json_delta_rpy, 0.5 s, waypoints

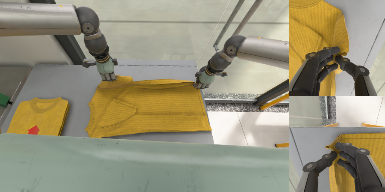R 557 -291 75, 18 1 -98, -98 -10 -18, 3, tips 0 -8 143, 23 6 144, 0 12 147, -23 6 145. L 517 197 161, 9 0 -100, 99 12 9, 0, tips 0 5 143, 23 -3 144, 0 -13 148, -23 -3 144. Base. Head 3 62. Camera 120 3 712, 47 2 -88, 5 -100 0

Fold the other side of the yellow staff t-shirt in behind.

{"right": {"position": {"x": -20.3, "y": -3.1, "z": -3.8}, "rotation": {"roll": 0.2, "pitch": -4.9, "yaw": 0.0}, "grip": 0.00, "thumb": {"thumb_x": 0.0, "thumb_y": 8.1, "thumb_z": -3.8}, "index": {"index_x": 0.0, "index_y": -1.1, "index_z": -0.5}, "middle": {"middle_x": 0.0, "middle_y": -8.0, "middle_z": -2.9}, "ring": {"ring_x": 0.0, "ring_y": -2.0, "ring_z": -0.8}}, "left": {"position": {"x": -72.2, "y": -8.8, "z": -13.4}, "rotation": {"roll": 0.1, "pitch": 0.0, "yaw": 0.0}, "thumb": {"thumb_x": 0.0, "thumb_y": -7.9, "thumb_z": -4.0}, "index": {"index_x": 0.0, "index_y": -1.1, "index_z": 0.7}, "middle": {"middle_x": 0.0, "middle_y": 10.9, "middle_z": -4.2}, "ring": {"ring_x": 0.0, "ring_y": -0.2, "ring_z": 0.7}}, "base": {"forward": 0.0, "left": -0.2, "turn_left": 0.0}}
